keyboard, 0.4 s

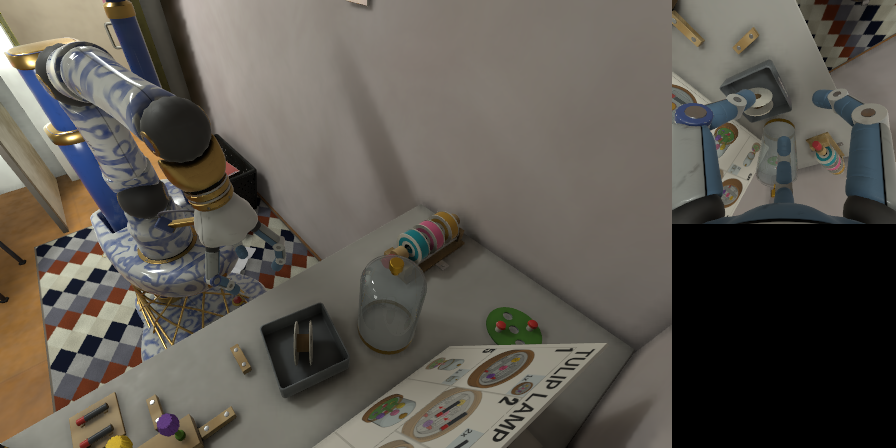R -148 433 355, 16 99 -1, 47 -7 88, 69, tips 0 -43 147, 37 21 146, -37 21 146. Camera 611, -1 69 73, 100 1 0

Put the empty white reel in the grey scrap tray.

> a2 r2 w2
